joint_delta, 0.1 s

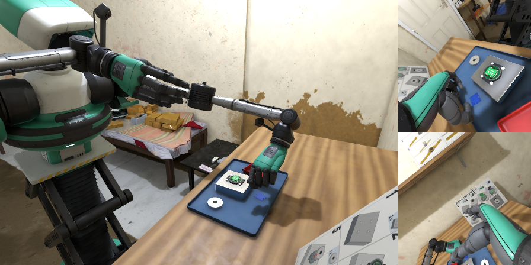R joints 120 27 -84 127 -136 79 -15, 450 116 399, 43 83 -35, 88 -48 -6, 96, tips 15 -12 123, 21 106 124, 4 106 125, -13 107 122, -28 104 102. L joints 79 44 -68 46 111 -91 -101, 576 335 51, 4 -1 -100, 16 99 0, 21, tips 17 -22 106, 17 -72 108, 6 -44 74, -10 -40 66, -21 -39 59. Torso joints 222. Base. Camera 851 -250 502, -62 68 -39, 75 66 -3

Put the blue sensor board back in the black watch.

L492492501486497504488501t500500500i500500500m500500499r500500500l501500500 B500500500
